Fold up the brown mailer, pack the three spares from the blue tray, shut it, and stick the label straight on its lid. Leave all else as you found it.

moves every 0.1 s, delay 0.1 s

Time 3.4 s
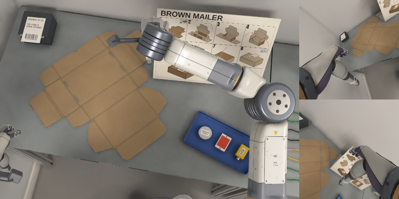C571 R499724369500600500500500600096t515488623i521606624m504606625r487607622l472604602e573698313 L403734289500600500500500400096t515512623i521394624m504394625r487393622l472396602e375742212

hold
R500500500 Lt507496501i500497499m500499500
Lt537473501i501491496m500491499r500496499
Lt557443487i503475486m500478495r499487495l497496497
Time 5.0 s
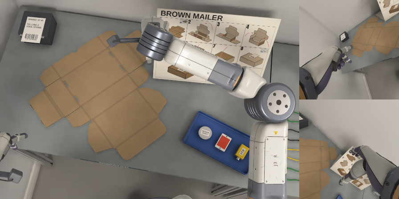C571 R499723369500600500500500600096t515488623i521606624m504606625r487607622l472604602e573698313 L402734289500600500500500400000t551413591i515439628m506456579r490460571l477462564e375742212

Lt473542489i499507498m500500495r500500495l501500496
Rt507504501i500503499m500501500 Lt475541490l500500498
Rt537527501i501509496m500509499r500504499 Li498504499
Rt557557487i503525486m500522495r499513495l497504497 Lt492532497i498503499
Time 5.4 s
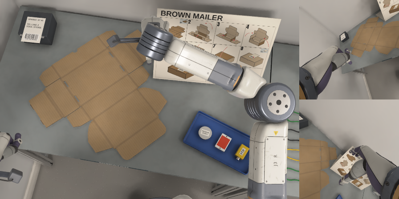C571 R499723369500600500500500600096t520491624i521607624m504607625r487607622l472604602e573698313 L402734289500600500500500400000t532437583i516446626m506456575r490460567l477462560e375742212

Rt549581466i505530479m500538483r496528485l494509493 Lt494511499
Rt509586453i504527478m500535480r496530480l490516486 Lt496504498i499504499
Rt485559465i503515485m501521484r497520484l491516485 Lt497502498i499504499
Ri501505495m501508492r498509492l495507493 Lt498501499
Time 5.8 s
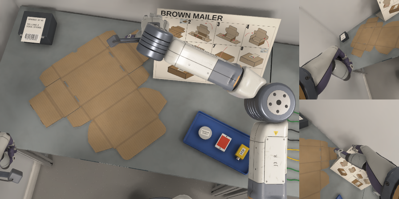C571 R499723369500600500500500600037t570593580i526639603m504652605r483640602l463618592e573698313 L402734289500600500500500400000t524456580i517449625m506456575r490460566l478462560e375742212

Rt488509497i499500500m500500499l498502497 Li499502499
Rt495494505i493477517m499475516r500489509l499499501 Lt499500500i499501500
Rt492479511i491443526m499425515r503446521l502477512
Rt483465510i493423518m501401479r506408497l510438506 Li500501500
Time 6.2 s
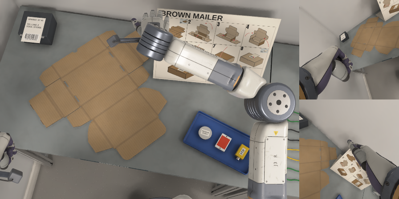C571 R499723369500600500500500600006t556593584i519612622m503616625r483623614l462612596e573698313 L402734289500600500500500400000t522456580i517452625m506456575r490460566l478462560e375742212

Rt471457500i497440504m503429453r507417457l515426476 Lt499499500
Rt474465494i500468497m502471460r505456448l511451456
Rt482478494i501491498l507484468
Rt492491497m500498493l503499488
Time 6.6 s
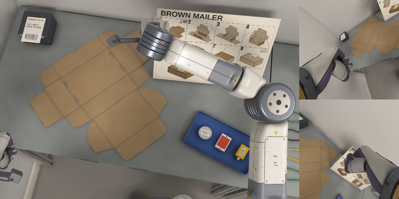C571 R499723369500600500500500600000t528551584i516554626m506544580r490540571l476539568e573698313 L402734289500600500500500400000t521456580i517452624m506456575r490460566l478462560e375742212

Rt496497497i501496499m500500495r500500497l501500495
Rt497498498i500496499
R498502498499500502500t499499499
R494505495497500504500t499499500
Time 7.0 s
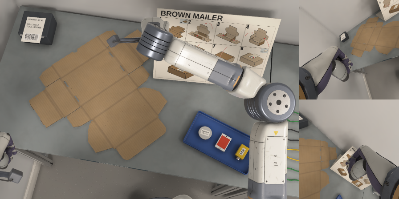C571 R499723369500600500500500600000t521545580i517549625m506544575r490540566l478538560e574698313 L402734289500600500500500400000t521456580i517452625m506456575r490460566l478462560e375742212

R490508492495500507500e501503501
R485511489493500509500e502501500
R482513485491501512500e503504501
R478515480488501515500e504507502
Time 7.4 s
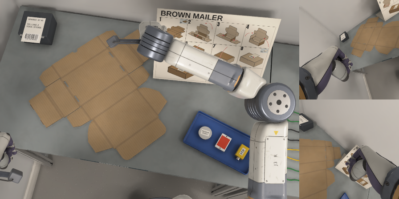C571 R494727365490599493499507600000t521544580i517548625m506544575r490540566l478538560e574699313 L402734289500600500500500400000t521456580i517452625m506456575r490460566l478462560e375742212

R475516475485502517500e503510503
R473516470482504519500e504510503
R471514466478505521500e505511503
R470512462475507522500e505512503
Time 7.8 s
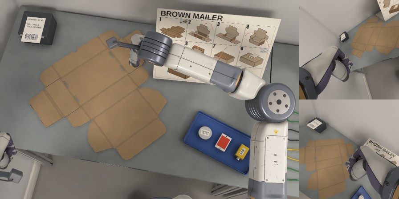C571 R483733354466590473499528596000t521544580i517548625m506544575r490540566l478538560e576703315 L402734289500600500500500400000t521456580i517452625m506456575r490460566l478462560e375742212

R469508458470509523500e505514503
R470504454466510522500e508515502
R472498454462512522500e509516502
R474493454458514520500e508517502
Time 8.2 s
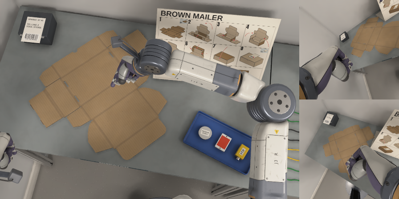C571 R467734333434552445495569572000t521544580i517548625m506544575r490540566l478538560e579709315 L402734289500600500500500400000t521456580i517452625m506456575r490460566l478462560e375742212

R477487456453516518500e507517502
R480483458448517516500e507520502
R484479464444517513500e509519501
R488478471441517510500e508522501
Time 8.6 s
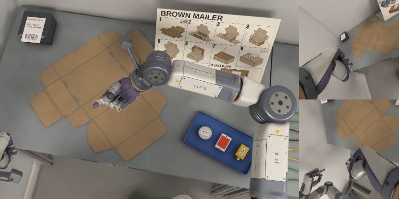C571 R458726317415496447486598514000t521544580i517548625m506544574r490540566l478538560e582715316 L402734289500600500500500400000t521456580i517452625m506456575r490460566l478462560e375742212

R491478479437517506500e509521500
R494481486434516503500e510522499 Le500500500
R497485493432515499500e510521499
R497490499430514497500e509524498
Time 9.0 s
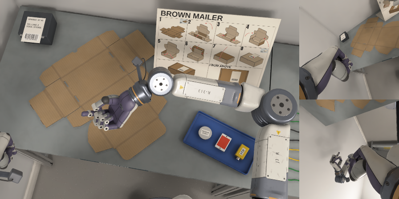C571 R455717312409463484477581446000t521544580i517548625m506544574r490540566l478538560e586723316 L402734289500600500500500400000t521456580i517452625m506456575r490460566l478462560e375742212

R493494508432515497500e504522499 Le500500500
R487498518438518498500e496520500
R484506526445520497500e491519501
R484513529450521495500
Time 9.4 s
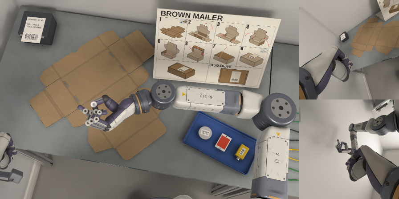C571 R451716320411479541458503409000t521544580i517548625m506544574r490540566l478538560e585731316 L403734289500600500500500400000t521456580i517452625m506456575r490460566l478462560e375743212

R487525525452520493500
R491533519454519491500
R495540512456518489500e489517499
R498544505458516487500e489517498
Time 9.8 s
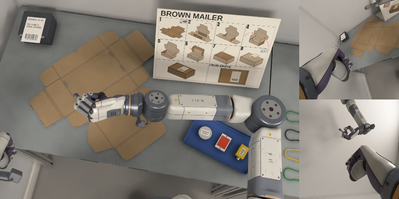C571 R448730330426524562434458437000t521544580i517548625m506544574r490540566l478538560e581737316 L402734289500600500500500400000t521456580i517452625m506456575r490460566l478462560e375743212

R501547498460515486500e490517498
R504549492463514485500e491513499
R507547485466512484500e491512499
R510544480468510483500e491512498
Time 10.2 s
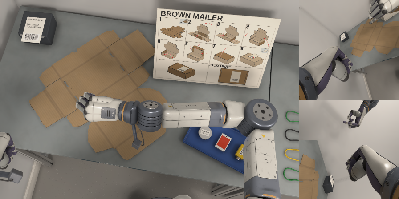C571 R449748327443563553418450472000t521544580i517548625m506544574r490540566l478538560e577743315 L402734289500600500500500400000t521456580i517452625m506456575r490460566l478462560e375742212

R512540477471509483500e492510498
R513536475474508483500e492507499
R514531475478506484500e493507499
R514526475481505485500e494506499
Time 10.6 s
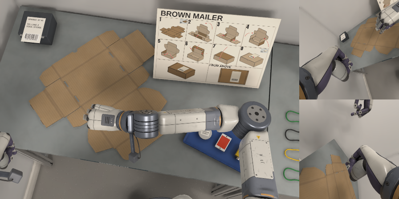C571 R455765317466590528407464500000t521544580i517548625m506544574r490540566l478538560e574747314 L402734289500600500500500400000t521456580i517452625m506456575r490460566l478462560e375742212

R513521477484504487500e494507498
R512517480486504489500
R511514483489503491500
R509510487492502492500
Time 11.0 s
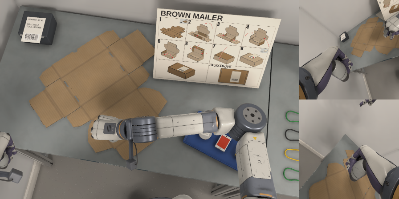C571 R461774307484598507402483512000t521544580i517548625m506544574r490540566l478538560e572749314 L402734289500600500500500400000t521456580i517452625m506456575r490460566l478462560e375742212

R506507490494501494500e496504499
R503503494e498504499
R501501498498500499500
hold
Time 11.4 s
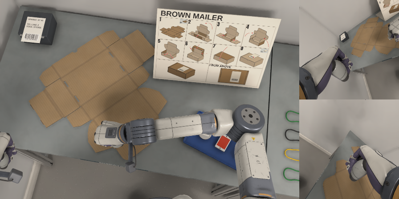C571 R463776304489599501402489514000t521544580i517548625m506544574r490540566l478538560e572750313 L402734289500600500500500400000t521456580i517452625m506456575r490460566l478462560e375742212

hold
R500500500
hold
R500509500 L505504510501500500500
R500524500 L514511529503501500500
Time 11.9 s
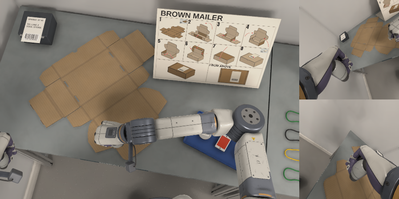C571 R463777304489599501402489514000t521544580i517548625m506544574r490540566l478538560e572750313 L403735290500600501500501400000t521456580i517452625m506456575r490460566l478462560e375742212

R501537500 L522516544504501500500e493488521
R501542501 L524518550504501500500
R500543501 L525518551505501500500
R500542500 L524519550505501499500
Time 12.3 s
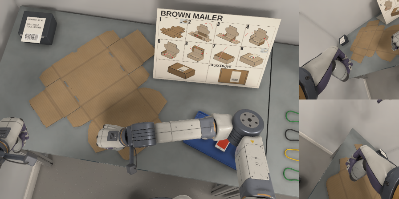C571 R463790304489599501402489514000t521544580i517548625m506544574r490540566l478538560e573759310 L411740306500600505499505400000t521456580i517452625m506456575r490460566l478462560e372735221

R500533499 L525519550506501499500
R500517500 L524519550506501500500
R500505500 L524518551506501500500
L524518550505501500500
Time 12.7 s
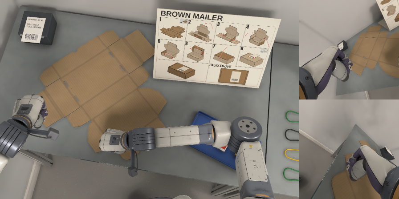C571 R463801304489599501402489514000t521544580i517548625m506544574r490540566l478538560e574764308 L420748326500599511497511401000t521456580i517452625m506456575r490460566l478462560e371724235

L525518550505501499500e506465543
L525519550505501499500e509463544
L523517550506501500500e515462546
L524519550506501500500e520463549
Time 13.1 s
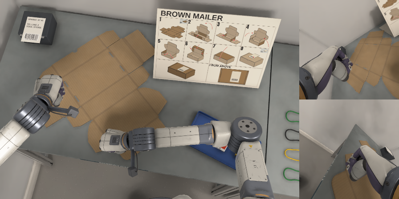C571 R463801304489599501402489514000t521544580i517548625m506544574r490540566l478538560e574764308 L431756349501598518496518402000t521456580i517452625m506456575r490460566l478462560e374710253

L523518550506501500500e525466550
L524518550505501499500e531467551
L524518550505501499500e537471552
L525518551505501500500e540478551
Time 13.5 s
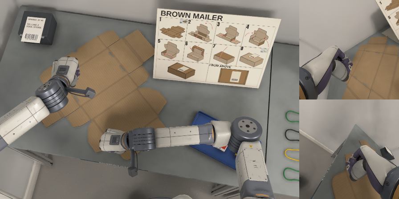C571 R463801304489599501402489514000t521544580i517548625m506544574r490540566l478538560e574764308 L441763369502597524494524403000t521456580i517452625m506456575r490460566l478462560e386697273

L525518551506501500500e538493549
L524518551506501500500e534507545
L524518550506501499500e532517542
L524519550505501499500e536517540
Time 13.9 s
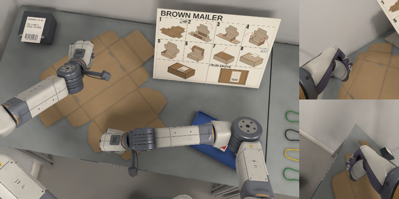C571 R463801304489599501402489514000t521544580i517548625m506544574r490540566l478538560e574764308 L449769386502595530493530405000t521456580i517452625m506456575r490460566l478462560e401697291

L521516544505501499500e539508535
L514509528
hold
hold
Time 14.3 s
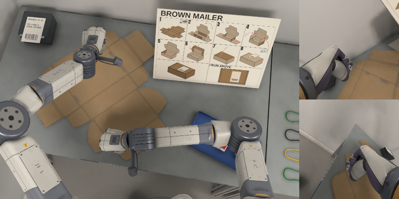C571 R463801304489599501402489514000t521544580i517548625m506544574r490540566l478538560e574764308 L457775401504594534492534406000t521456580i517452625m506456575r490460566l478462560e412699301

hold
L499500501
hold
hold
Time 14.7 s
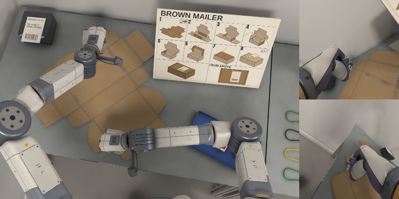C571 R463801304489599501402489514000t521544580i517548625m506544574r490540566l478538560e574764308 L456775401504594535492535407000t521456580i517452625m506456575r490460566l478462560e411699300

hold
L499499499
L493496499500499501500
L483491499501498503500
